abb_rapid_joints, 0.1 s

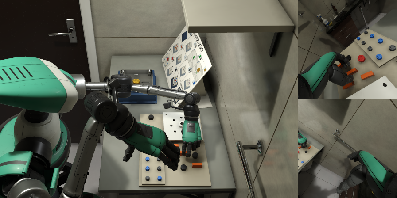R joints 137 52 -64 87 -91 116 -145, 439 -272 485, 0 0 -100, 100 0 0, 96, tips 15 -12 123, 21 106 124, 4 106 125, -13 107 122, -28 104 102. L joints 79 26 -57 62 97 -84 -64, 597 93 48, -1 -2 -100, 5 100 -2, 31, tips 15 -24 125, 24 -70 125, 6 -69 125, -10 -40 66, -21 -39 59. Torso joints 206. Base. Camera 427 -762 1154, 1 72 -69, 100 -1 1
T_ROB_R: MoveAbsJ [136.7,51.8,-64.4,87.4,-91.1,115.5,-144.7], vmax, fine, tool0;
T_ROB_R: g_MoveTo 96.0;
T_ROB_R: Set_thumb [14.9,-12.0,123.1];
T_ROB_R: Set_index [21.1,105.6,124.2];
T_ROB_R: Set_middle [3.9,106.3,125.3];
T_ROB_R: Set_ring [-12.5,106.7,121.6];
T_ROB_R: Set_little [-28.2,104.4,102.2];
T_ROB_L: MoveAbsJ [78.7,26.3,-57.2,62.0,96.7,-83.6,-63.9], vmax, fine, tool0;
T_ROB_L: g_MoveTo 30.6;
T_ROB_L: Set_thumb [14.9,-24.1,124.7];
T_ROB_L: Set_index [23.7,-70.0,125.4];
T_ROB_L: Set_middle [6.0,-69.5,125.4];
T_ROB_L: Set_ring [-9.7,-40.0,65.9];
T_ROB_L: Set_little [-21.0,-39.2,59.5];
Set_torso [206.0];
Set_base [0.0,0.0,0.0];

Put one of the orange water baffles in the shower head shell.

T_ROB_L: MoveAbsJ [78.1,26.2,-57.3,61.7,96.5,-83.2,-64.5], vmax, fine, tool0;
T_ROB_L: g_MoveTo 23.7;
T_ROB_L: Set_thumb [14.8,-27.1,124.7];
T_ROB_L: Set_index [23.7,-66.0,125.4];
T_ROB_L: Set_middle [6.0,-65.5,125.4];
T_ROB_L: Set_ring [-10.7,-40.0,65.9];
T_ROB_L: Set_little [-21.0,-38.2,59.5];
Set_base [-0.1,0.0,0.0];
